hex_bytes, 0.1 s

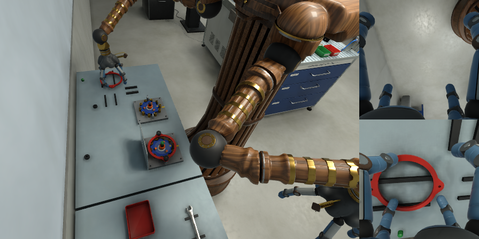R -355 877 1054, 14 99 -7, -47 0 -88, 118, tips 0 -65 181, 88 0 179, 0 72 180, -86 0 179. L 509 652 179, 0 100 0, -85 0 52, 195, tips 0 110 179, 110 0 179, 0 -110 179, -110 0 179. Base. Camera 1763, 7 77 64, 100 -9 0

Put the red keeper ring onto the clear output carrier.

7F3801802800800800662800800800800800800800800800800800800800800800800800800000800800800800800800800800800800800800800800800
